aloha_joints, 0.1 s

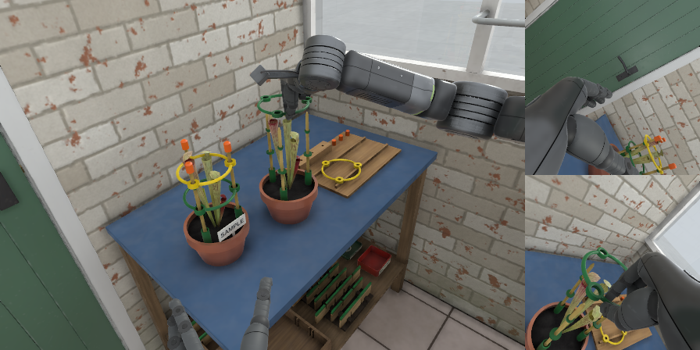R joints 88 5 -59 64 14 -101 71, 683 -98 345, 29 -14 -95, 77 -56 32, 0, tips 17 38 124, 16 55 126, 7 46 63, -10 43 56, -22 42 51. L joints 0 6 25 140 31 -51 84, 448 308 303, 81 -57 8, -58 -81 10, 96, tips 15 12 123, 21 -106 124, 4 -106 125, -13 -107 122, -28 -104 102. Torso joints 267. Base. Camera 192 446 679, 61 -55 -56, -71 -70 -9
[0.000, 0.100, 0.442, 2.447, 0.537, -0.882, 1.467, 1.00, 0.015, 0.012, 0.123, 0.021, -0.106, 0.124, 0.004, -0.106, 0.125, -0.013, -0.107, 0.122, -0.028, -0.104, 0.102, 1.544, 0.095, -1.026, 1.120, 0.243, -1.754, 1.244, 0.00, 0.017, 0.038, 0.124, 0.016, 0.055, 0.126, 0.007, 0.046, 0.063, -0.010, 0.043, 0.056, -0.022, 0.042, 0.051, 0.267, 0.000, 0.000, 0.000]

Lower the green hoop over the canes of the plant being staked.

[-0.001, 0.101, 0.442, 2.447, 0.539, -0.881, 1.467, 1.00, 0.015, 0.012, 0.123, 0.021, -0.106, 0.124, 0.004, -0.106, 0.125, -0.013, -0.107, 0.122, -0.028, -0.104, 0.102, 1.531, 0.094, -1.028, 1.123, 0.237, -1.748, 1.253, 0.00, 0.018, 0.048, 0.121, 0.018, 0.045, 0.122, 0.007, 0.045, 0.064, -0.010, 0.043, 0.056, -0.021, 0.042, 0.051, 0.267, 0.000, 0.000, 0.000]
